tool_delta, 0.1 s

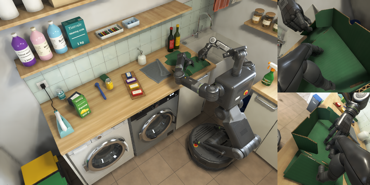R 575 1347 1741, -7 100 -4, -85 -9 -52, 30, tips 15 16 107, 16 78 108, 6 44 74, -10 40 66, -21 40 59. L 427 1385 1668, 1 100 2, -84 2 -54, 96, tips 15 9 123, 21 -106 124, 4 -106 125, -13 -107 121, -28 -104 102. Base. Camera 1401, -5 72 70, 100 8 0

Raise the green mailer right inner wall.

R498492491500500500499t500500499i501500500m500500500r500500500l500500500 L501501509497501500500t501500500i500499500m499499501r500500500l500500500 B500500500
